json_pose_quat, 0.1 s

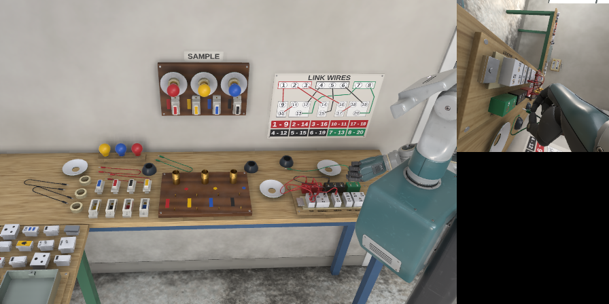R 381 -302 936, 83 6 -56, -7 100 0, 0, tips 17 39 107, 19 53 109, 7 46 62, -10 44 55, -22 42 50. Base. Camera -182 772 1916, 59 -51 -63, -63 -78 3
{"arm": {"position": [0.381, -0.302, 0.936], "rotation": [0.471, -0.033, 0.881, 0.016], "gripper": 0.000, "thumb": [0.017, 0.039, 0.107], "index": [0.019, 0.053, 0.109], "middle": [0.007, 0.046, 0.062], "ring": [-0.010, 0.044, 0.055], "little": [-0.022, 0.042, 0.050]}, "base": [0.000, 0.000, 0.000]}

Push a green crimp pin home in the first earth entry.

{"arm": {"thumb": [0.019, 0.054, 0.098], "index": [0.022, 0.038, 0.098], "middle": [0.007, 0.046, 0.061]}}
